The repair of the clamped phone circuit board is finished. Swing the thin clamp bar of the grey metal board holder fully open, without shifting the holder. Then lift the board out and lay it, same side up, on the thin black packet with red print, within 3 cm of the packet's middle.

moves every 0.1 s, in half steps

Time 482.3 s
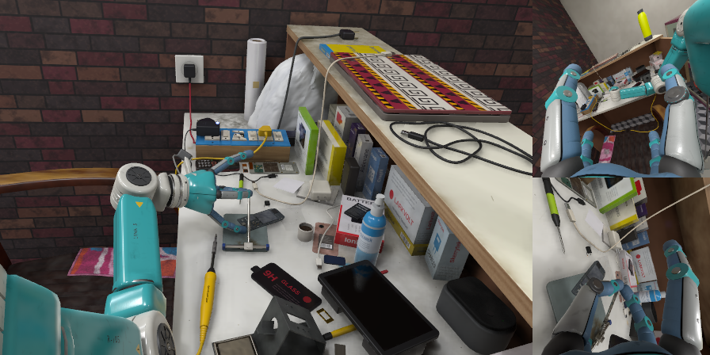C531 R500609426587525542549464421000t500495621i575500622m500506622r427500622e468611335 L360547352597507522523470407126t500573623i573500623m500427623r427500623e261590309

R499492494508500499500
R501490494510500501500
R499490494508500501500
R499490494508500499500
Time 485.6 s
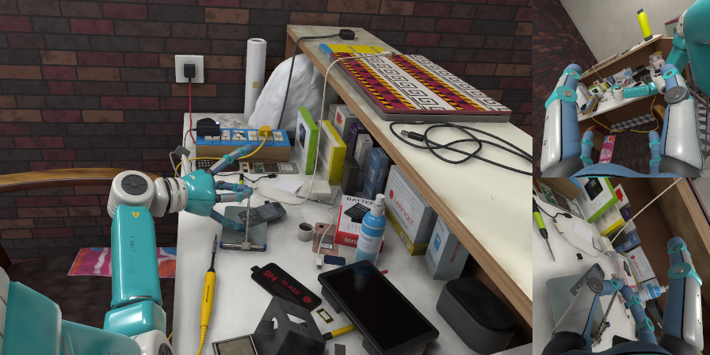C531 R500605423587517547549479416000t500494621i580500620m500508622r422500621e469614330 L360547352597507522523470407126t500573623i573500623m500427623r427500623e261590309

Ri505500497r493500496
Rt500501500m500498499
Ri503500498r495500497
hold
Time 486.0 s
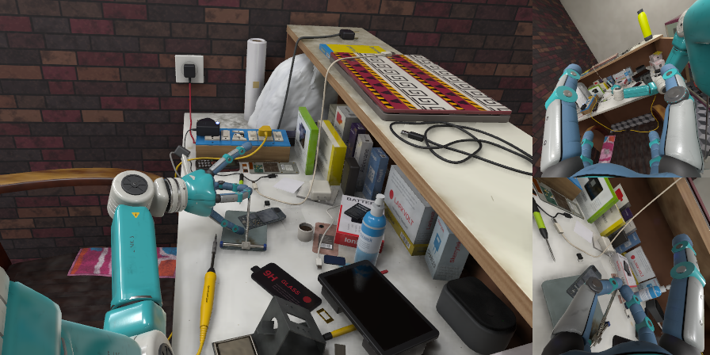C531 R500606423587517546549479416000t500492622i585500617m500506621r417500618e469614330 L360547352597507522523470407126t500573623i573500623m500427623r427500623e261590309

Rr497500498
Rm500499500
hold
R500488500t500500499i502500499m500501500r497500498
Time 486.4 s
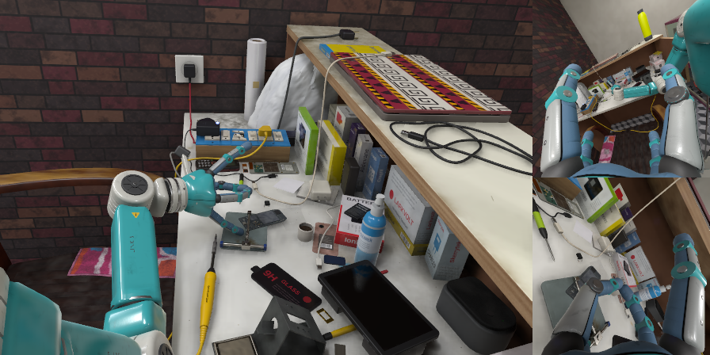C531 R500605423587517546549479415000t500494622i585500617m500506621r415500617e469614330 L360547352597507522523470407126t500573623i573500623m500427623r427500623e261590309

R500476504t500497501i506500496m500504501r496500497
R499468506t500493501i509500493m500507502r490500492
R499466506i509500493m500507502r490500492e506488515
R501476506490496503500i506500495r493500494
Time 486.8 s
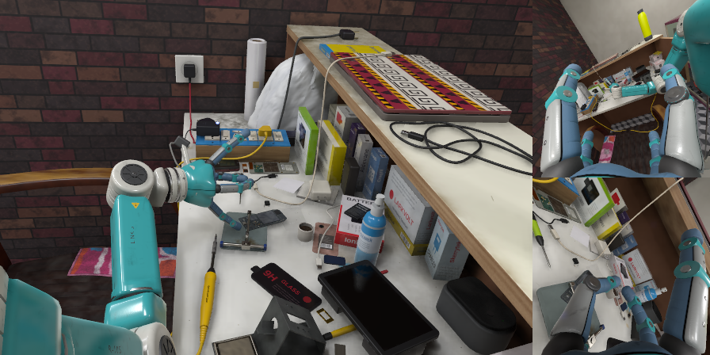C531 R500600424587518546549479415009t500488623i593500611m500511623r408500611e470613332 L360547352597507522523470407126t500573623i573500623m500427623r427500623e261590309

R503490506477490505500r496500497
R503498506469486508500
R505500507467486510500
R505500507467486510500
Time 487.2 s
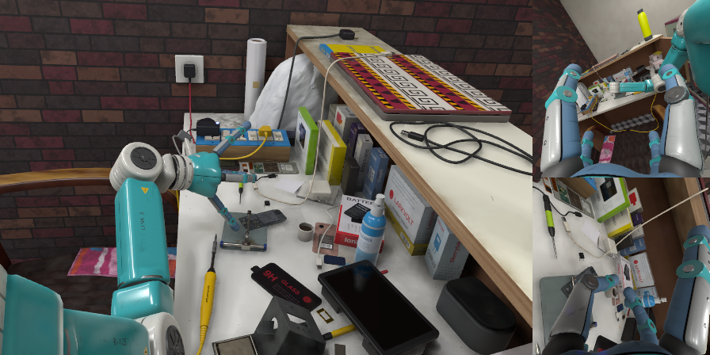C531 R500600426581532549558466426013t500487623i596500609m500513623r403500608e471611335 L360547352597507522523470407126t500573623i573500623m500427623r427500623e261590309

R505502507467486510500
R503502506467484510500
R503500506467484510500
R505504507468486512500e513478522
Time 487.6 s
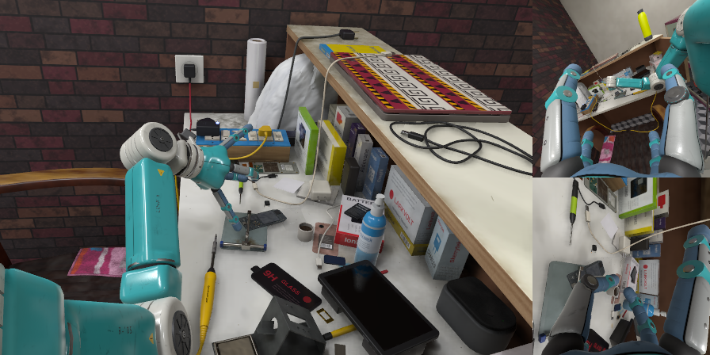C531 R501601428572550547569453444013t500487623i596500609m500513623r403500608e472607339 L360547352597507522523470407126t500573623i573500623m500427623r427500623e261590309

R505512507472490517500
R505518507473490521500
R503518508473490521500
R503518508473490521500
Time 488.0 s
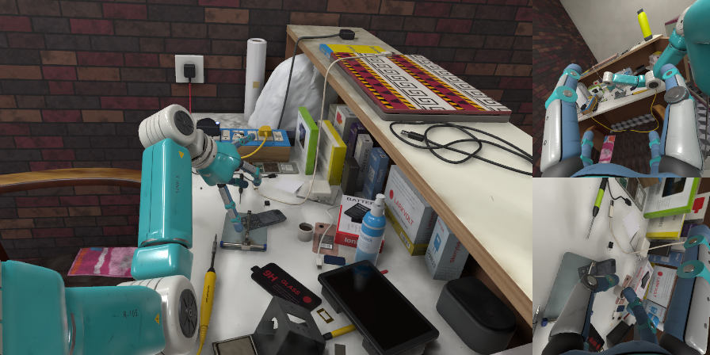C531 R501605429560569540579453461013t500487623i596500609m500513623r403500608e474602344 L360547352597507522523470407126t500573623i573500623m500427623r427500623e261590309

R503518506473490521500
R505516507473490521500
R505516507475490521500
R505520507475494521500
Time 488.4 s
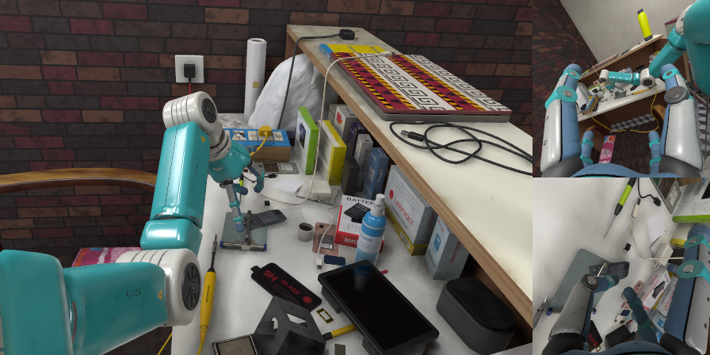C531 R501610431546584529589460476013t500487623i596500609m500513623r403500608e474595350 L360547352597507522523470407126t500573623i573500623m500427623r427500623e261590309

R503522504475498521500
R503522504475498519500
R506524503475498519500
R506524503475500521500
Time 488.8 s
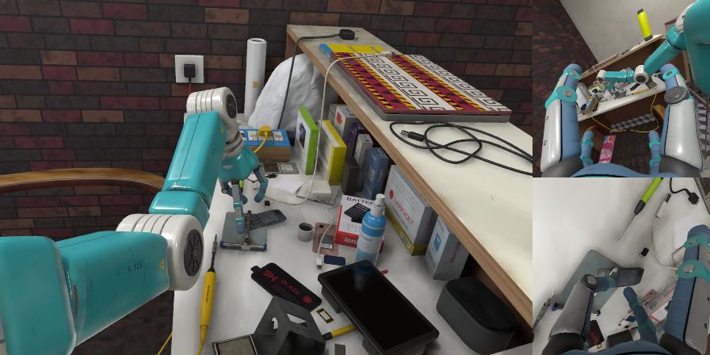C531 R502616432532594512594470485013t500487623i596500609m500513623r403500608e474586356 L360547352597507522523470407126t500573623i573500623m500427623r427500623e261590309

R505524505475500521500
R502516502482500516500
hold
hold
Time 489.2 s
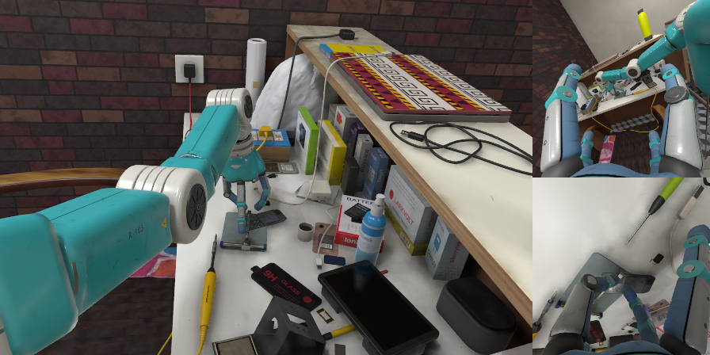C531 R502620433521598500597479488013t500487623i596500609m500513623r403500608e474574362 L360547352597507522523470407126t500573623i573500623m500427623r427500623e261590309

hold
hold
R500500498 L500492498
Re500486500 L500484498e500488498
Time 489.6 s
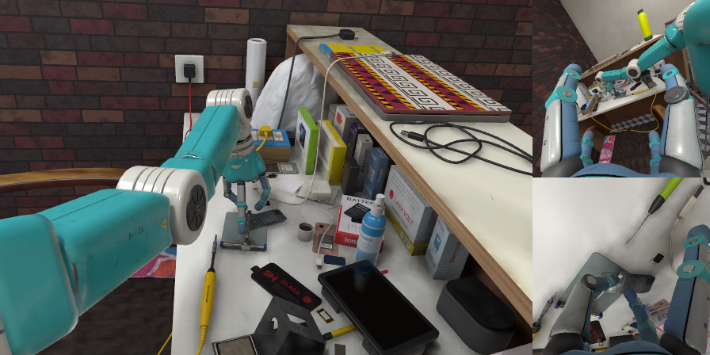C531 R502621432521598500597479488013t500487623i596500609m500513623r403500608e474574362 L360546352597507522523470407126t500573623i573500623m500427623r427500623e261589309

Re500472500 L500478498e500478496
R500494498e498468500 L500476496e501476494
Re498478500 L500480498e500482496
hold
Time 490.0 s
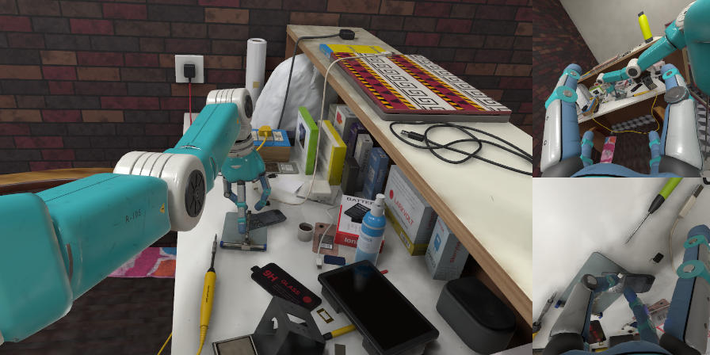C531 R502620432521598500597479488013t500487623i596500609m500513623r403500608e474568362 L360542351597507522523471407126t500573623i573500623m500427623r427500623e261584309

hold
hold
hold
hold
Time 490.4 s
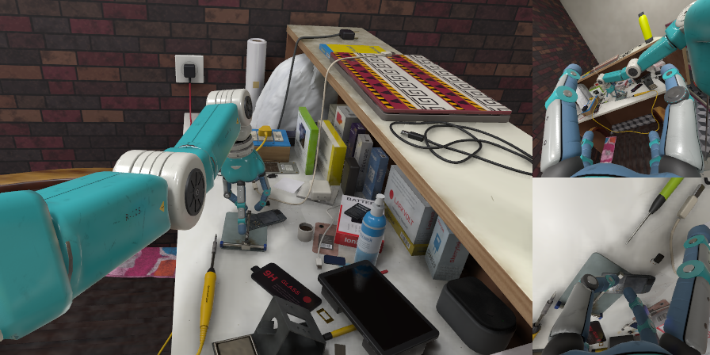C531 R502621432521598500597479488013t500487623i596500609m500513623r403500608e474568362 L360542352597507522523470407126t500573623i573500623m500427623r427500623e261584309

R498500504498500500500
R495504507
R495504505498502502500
R498508500e496442516
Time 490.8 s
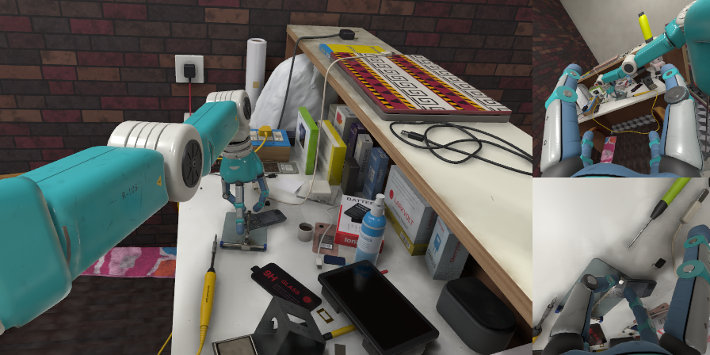C531 R501622434520598498597480487013t500487623i596500609m500513623r403500608e473560365 L360542352597507522523470407126t500573623i573500623m500427623r427500623e261584309

R498508498
R499508496
hold
R500498498
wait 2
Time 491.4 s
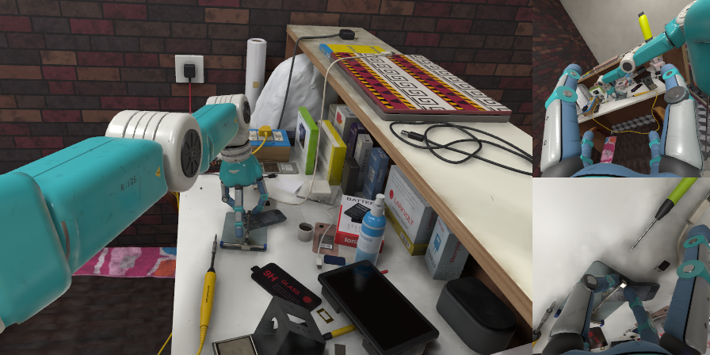C531 R501624433520598498597480487013t500487623i596500609m500513623r403500608e472557365 L360542352597507522523470407126t500573623i573500623m500427623r427500623e261584309

hold
Rt500504500m500496500
Rm500495500
R500498498t500504500m500495500
Rt500504500e500510498
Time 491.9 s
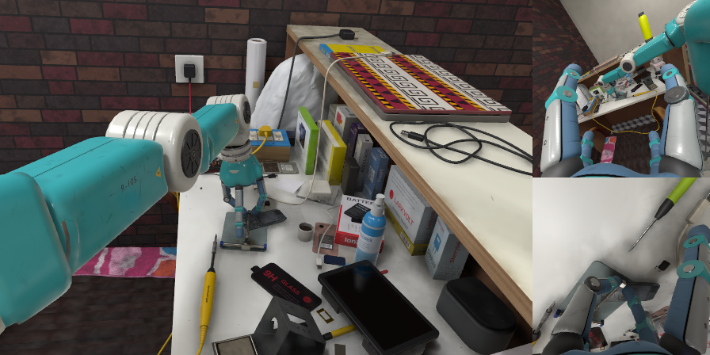C531 R501624433520598498597480487006t500491623i596500609m500511624r403500608e472557365 L360542352597507522523470407126t500573623i573500623m500427623r427500623e261584309

R499500496t500504500m500500499
R499502496t500504498m500491496e498498502
Rt500514490i496500503m500475483r503500502
Rt500522482i495500504m500463468r505500504
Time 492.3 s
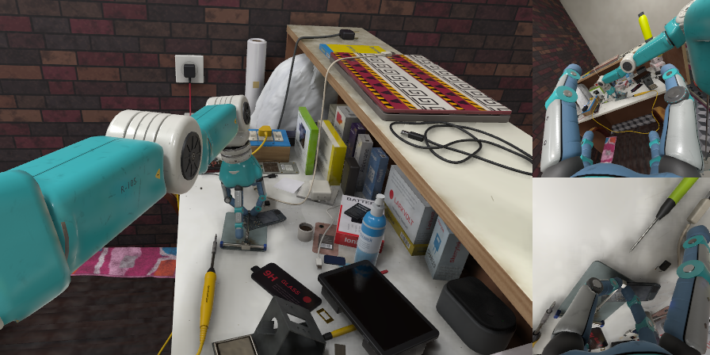C531 R501624433520598498597480487002t500493622i594500610m500509623r405500610e472557365 L360542352597507522523471407126t500573623i573500623m500427623r427500623e261584308

R500500496498500500500t500525479i495500504m500462463r505500504
Rt500523481i495500504m500462464r505500504
R500496498i495500504r505500504
Ri494500504r505500504
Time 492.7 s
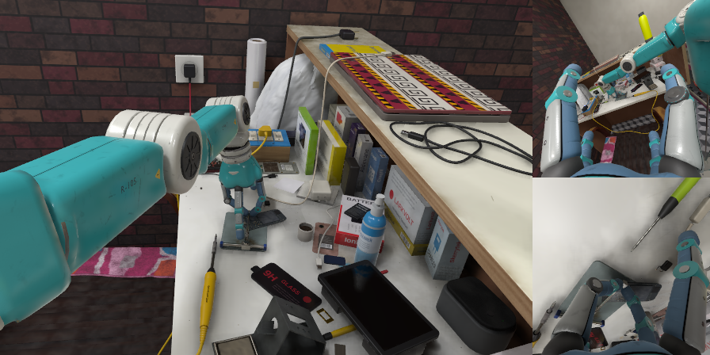C531 R501625433521598497597479488001t500494621i589500614m500509623r411500614e472557365 L360542352597507522523470407126t500573623i573500623m500427623r427500623e261584308

Rt500518487i494500504m500467473r506500504
Rt500512493i494500504m500474482r506500504
Rt500508495i494500503m500479486r506500504
Ri494500503r506500503
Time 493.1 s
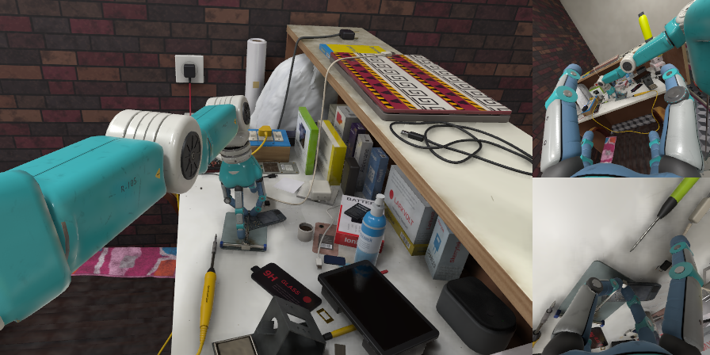C531 R501624433521598498597479488002t500493622i582500619m500509623r417500619e472557365 L360542352597507522523470407126t500573623i573500623m500427623r427500623e261584308

Rt500510494i494500503
Rt500512493i495500503m500477485
Rt500513492i496500502m500475483r503500502
Rr504500502
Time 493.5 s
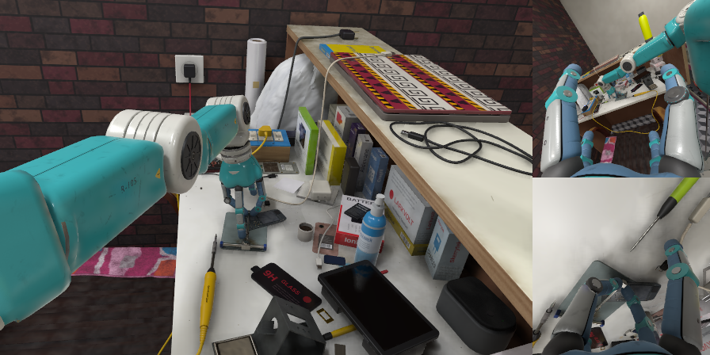C531 R501624433521598498597479488002t500493622i576500622m500509623r422500621e472557365 L360542352597507522523470407126t500573623i573500623m500427623r427500623e261584308

hold
Rt500514491m500474481r501500500
Rt500517488m500470476r501500500
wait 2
R498498500500496500500t500516489e499524496
R498498498500494498500e499548492
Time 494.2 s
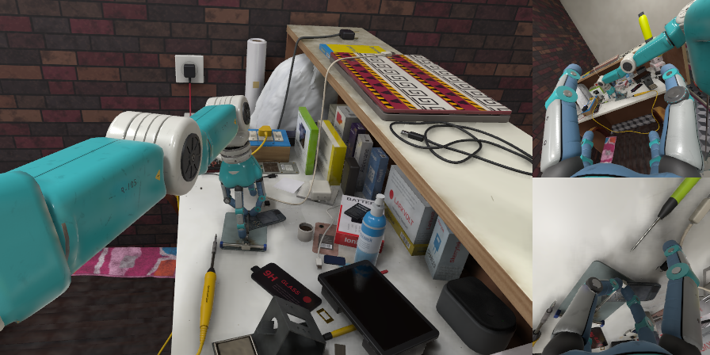C531 R501624433520598498597479489002t500493621i575500622m500509623r425500622e472559365 L360542352597507522523470407126t500573623i573500623m500427623r427500623e261584308

R499498496500494498500e499546488
R497496496500492498500t500518487m500467472e499538490
R497496494500492498500t500521484m500465467
R499496494500492498500t500522483m500463465
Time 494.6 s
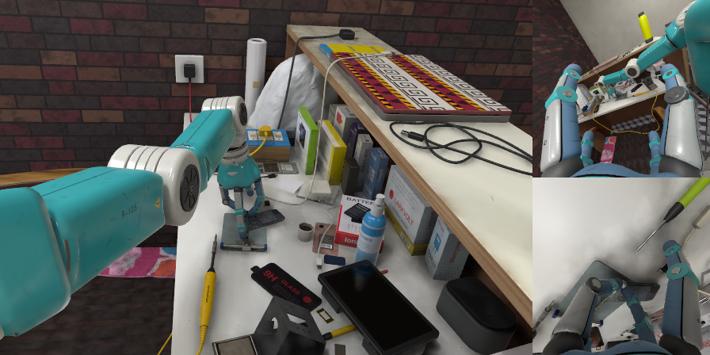C531 R500624432522598499597478494001t500494621i575500622m500509623r425500622e472568362 L360542352597507522523470407126t500573623i573500623m500427623r427500623e261584308

R499496496500492500500t500523482m500463463
R499496496500492500500
R500496498500492500500
R500496498500492500500
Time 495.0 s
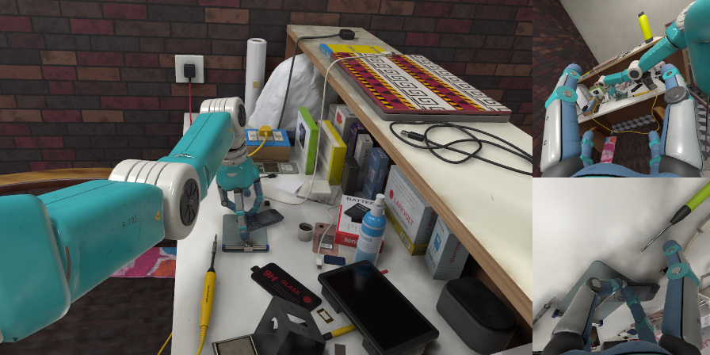C531 R500624432522598500598478500001t500494621i575500622m500508623r425500622e472571361 L360542352597507522523470407126t500573623i573500623m500427623r427500623e261584309

R500496498500492500500
R498498498500494500500
hold
hold
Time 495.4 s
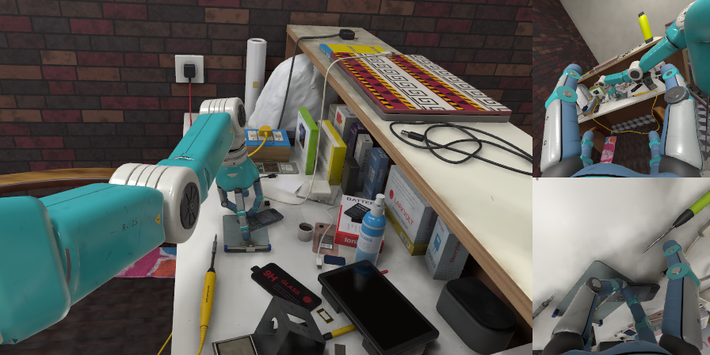C531 R500624432522598500597478504001t500494621i575500622m500509623r424500622e472572360 L360542352597507522523470407126t500573623i573500623m500427623r427500623e261584309

Rt500517488m500469474
Rt500506496m500488493
Rt500499500m500501500
Rt500498500m500502500
Rt500497500m500503500
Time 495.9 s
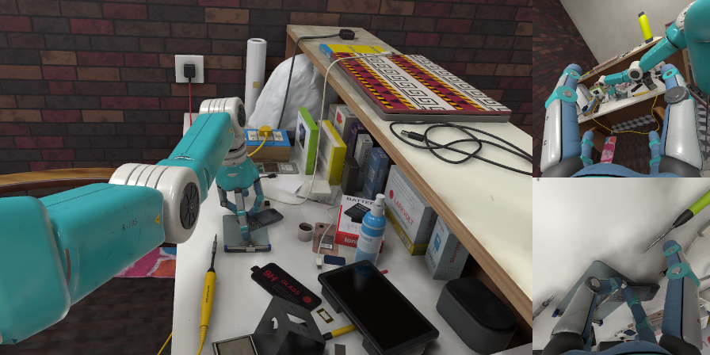C531 R500624432522598501597478504005t500492622i575500622m500511624r424500622e472572360 L360542352597507522523470407126t500573623i573500623m500427623r427500623e261584309

Rm500502499
hold
Rt500500499
Rt500501500
R500496498
R500494498
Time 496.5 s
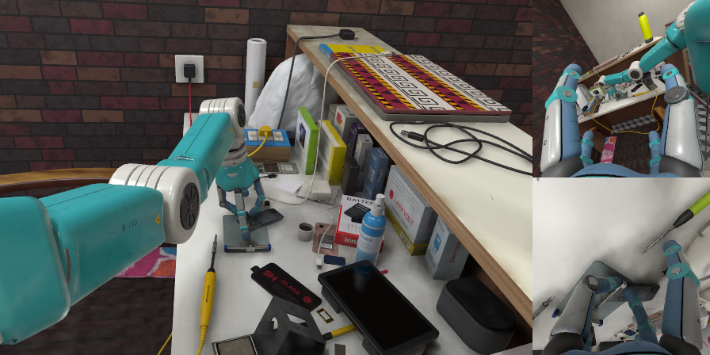C531 R500624432522598501597478504009t500491621i575500622m500513623r424500622e472572360 L360542352597507522523470407126t500573623i573500623m500427623r427500623e261584309

R500494500502500500500
R500494500
hold
R500496498
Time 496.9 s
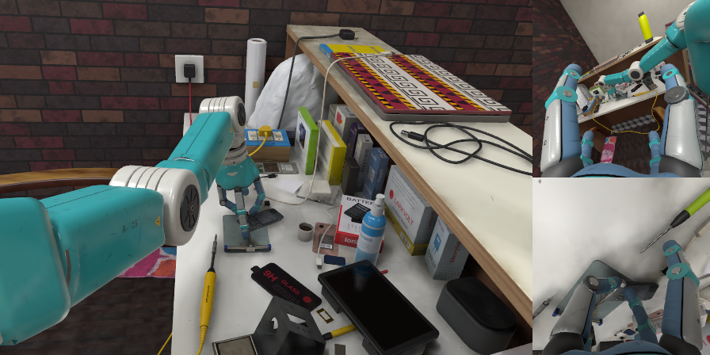C531 R499624432522598501597478503008t500491622i575500622m500513623r425500622e472573360 L360542352597507522523470407126t500573623i573500623m500427623r427500623e261584309

hold
Rt500499500i504500498m500501500r496500498
R500496500500502500500t500497501i511500494r488500493
R500496500500506500500i514500492r486500492
R500496502500506500500t500497501i514500492r486500492
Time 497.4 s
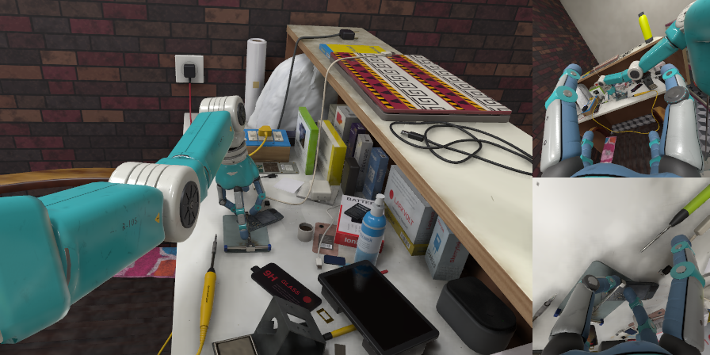C531 R499624432522598501598478501012t500488622i586500616m500514623r414500616e472572361 L360542352597507522523470407126t500573623i573500623m500427623r427500623e261584309

R500496502502506500500t500498501i512500492r489500493
Ri508500494r493500494
hold
R500498500i502500498r498500498
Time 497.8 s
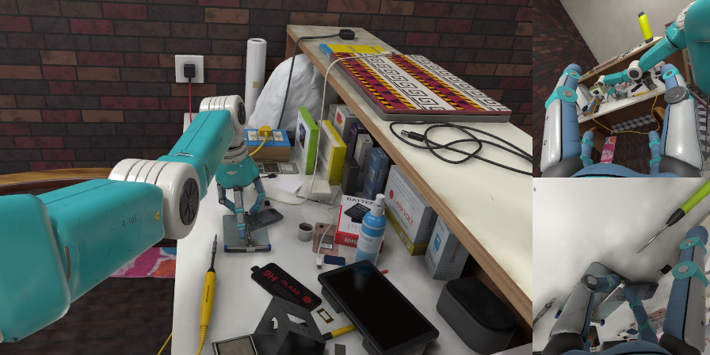C531 R499624432522598501598478499013t500487623i595500610m500514623r407500612e472571361 L360542352597507522523470407126t500573623i573500623m500427623r427500623e261584309

Rr498500498
Rr498500498
Rt500504500m500496500r497500497
R500498498t500505500
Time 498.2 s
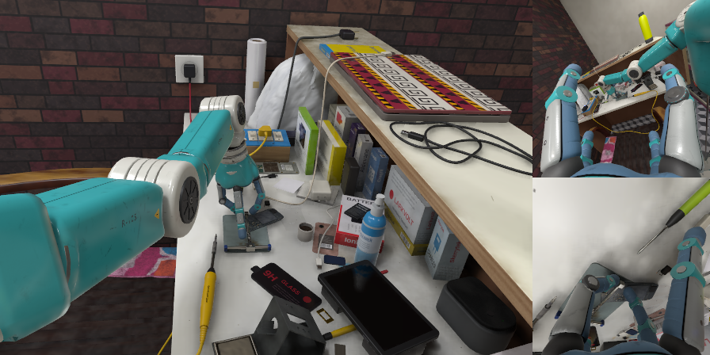C531 R499624433522598501598478499010t500488623i594500611m500513623r408500612e472571361 L360542352597507522523470407126t500573623i573500623m500427623r427500623e261584309

R500500498498502500500t500505500m500495500
R500502498t500505500m500495500r496500496
R500500500m500500499
Rt500510494i501500499m500484490r497500497
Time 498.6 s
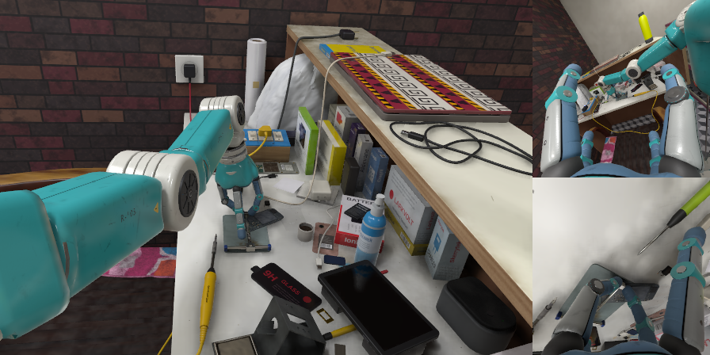C531 R499624433522598500598478498005t500493624i594500611m500511624r408500612e472569362 L360542351597507522523471407126t500573623i573500623m500427623r427500623e261584309

R502502498t500519485i499500501m500470476r499500499
R502502498t500525477i496500503m500462464r502500502
Rt500524479i494500504m500464466r504500503
Rt500523481i494500504r504500503
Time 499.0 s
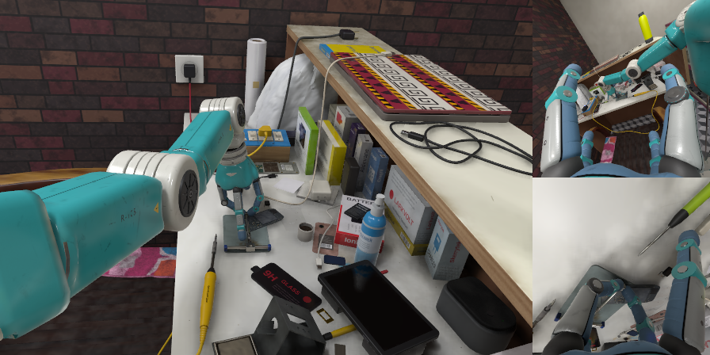C531 R499625433522598500598478498001t500495621i589500614m500510622r411500615e472569362 L360542352597507522523470407126t500573623i573500623m500427623r427500623e261584309

Rt500522482i494500504m500463466r504500503
Rt500522483i494500504r504500502
hold
Ri494500503r502500501
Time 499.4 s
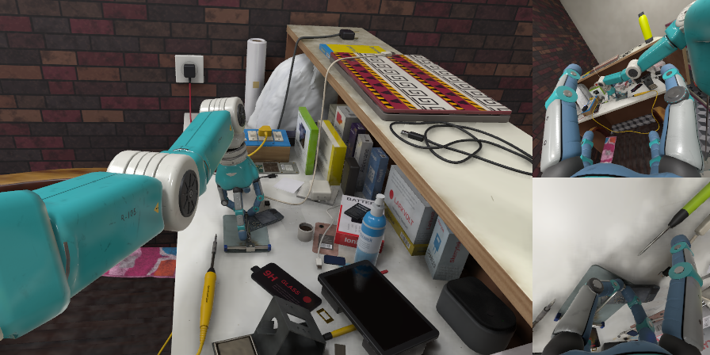C531 R499625433522598500598478498001t500495621i583500618m500510622r416500618e472569362 L360542352597507522523470407126t500573623i573500623m500427623r427500623e261584309

Ri495500503r505500503
hold
Ri496500502
hold
hold
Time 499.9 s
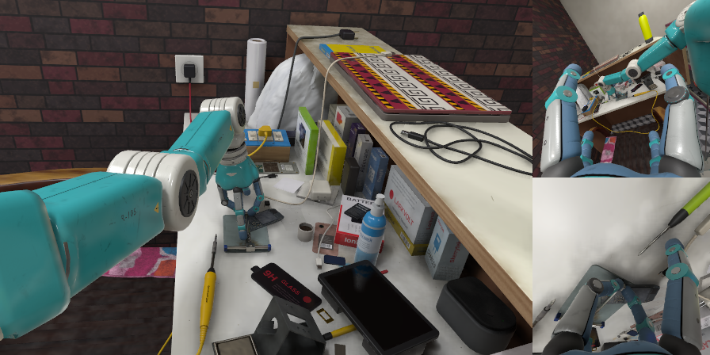C531 R499625433522598500598478498001t500495621i576500622m500510622r421500621e472569362 L360542352597507522523470407126t500573623i573500623m500427623r427500623e261584309

hold
hold
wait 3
R502498500
R502498502500498500500
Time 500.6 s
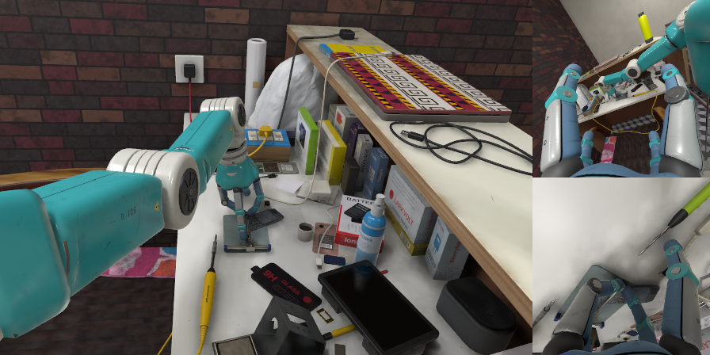C531 R499625433522598500598478498001t500495621i576500622m500510622r421500621e472568362 L360542352597507522523470407126t500573623i573500623m500427623r427500623e261584309

R503498504500496500500
R501498504500496500500t500522483i499500500m500463465
hold
hold
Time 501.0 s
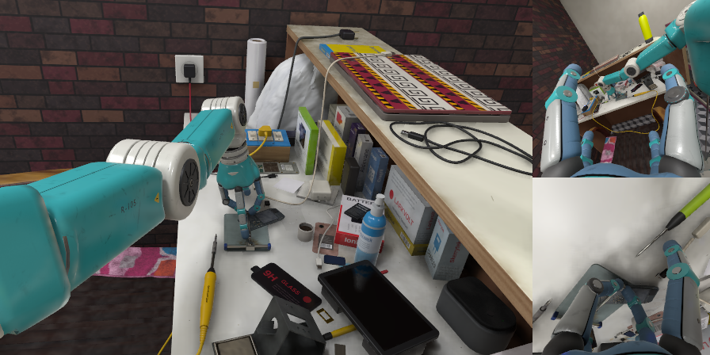C531 R500625434522598500598478500001t500495621i575500622m500510622r421500621e472565363 L360542352597507522523470407126t500573623i573500623m500427623r427500623e261584309

hold
R500500500498500498500
R498500500497502496500
R498500498497502494500
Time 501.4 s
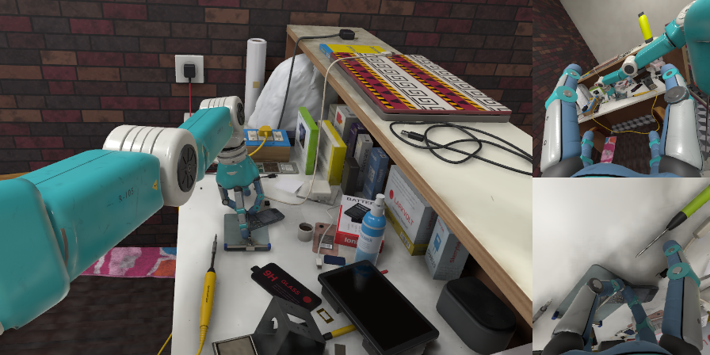C531 R500625434524597498597476500001t500495621i575500622m500510622r421500621e471561365 L360542352597507522523470407126t500573623i573500623m500427623r427500623e261584309

R498500498497502494500
R498502498497500490500
R498502498500498486500e490526499
R496504500500498486500t500521484m500462463e492544487
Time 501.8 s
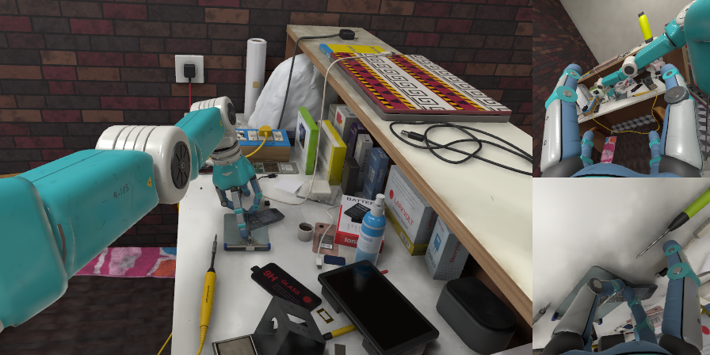C531 R499625434532595498595468501001t500496621i575500622m500510623r421500621e469561365 L360542352597507522523471407126t500573623i573500623m500427623r427500623e261584308

R496504498500498484500
R496506498500498484500
R496508498500498484500t500519486m500462463
R496508498500500484500
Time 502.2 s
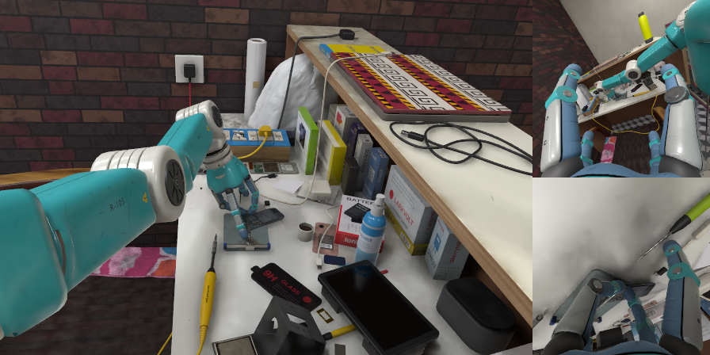C531 R499625434543590499590457502001t500497620i575500622m500511623r421500621e467568363 L360542351597507522523471407126t500573623i573500623m500427623r427500623e261584309

R497508496502502482500
R497510496502500482500t500517488m500461461
R497510496500500484500
R497510496500500484500t500515490m500460460
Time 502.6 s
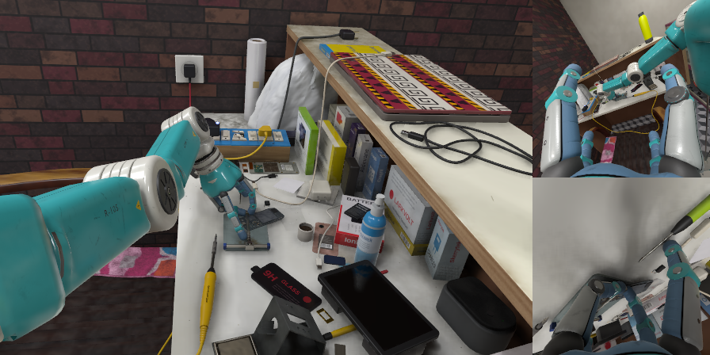C531 R499626434554584500584446501000t500499619i575500622m500512624r421500621e465572362 L360542351597507522523471407126t500573623i573500623m500427623r427500623e261584309

R496510498500500484500
Rt500513491m500459459
hold
R500508496t500511493m500458458
hold
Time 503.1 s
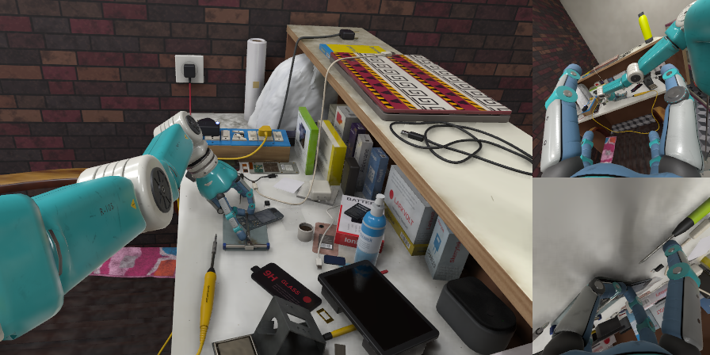C531 R498626434559581500581441501000t500500618i575500622m500513624r421500620e463572362 L360542351597507522523471407126t500573623i573500623m500427623r427500623e261584309

hold
R503510494507502495500t500510494m500458457
R501512492511502489500
R501516490513500490500
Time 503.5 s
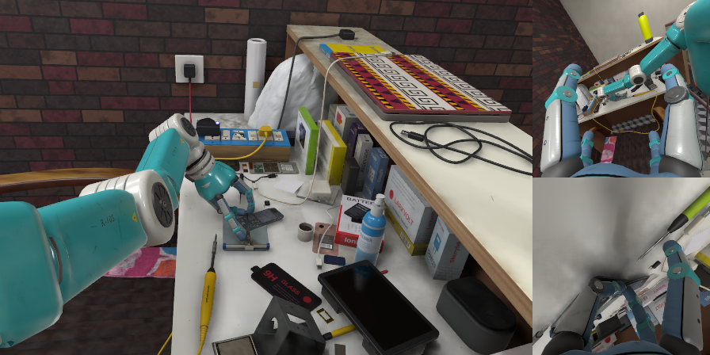C531 R499625434564577504577436497000t500498620i575500622m500510622r420500620e464576360 L360542351597507522523471407126t500573623i573500623m500427623r427500623e261584309

R501522490515500490500t500513491m500458455
R503530490515502494500t500520482m500467470
R503534488517502496500t500522481m500467469
R504538486523502497500
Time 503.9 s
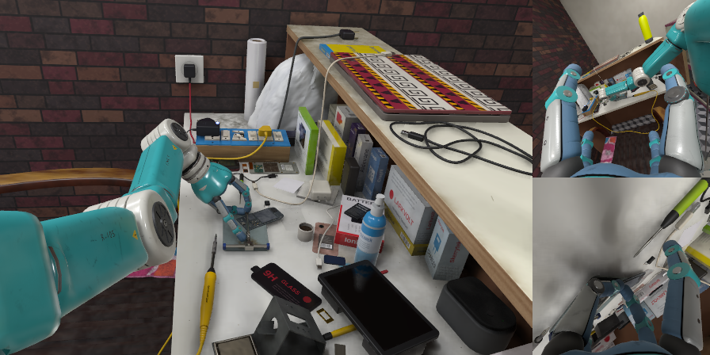C531 R499624433569572509572431494000t500496621i575500622m500506622r418500619e465582357 L360542351597507522523471407126t500573623i573500623m500427623r427500623e261584309

R504542486524502499500
R506546487522502501500
R505548489
hold
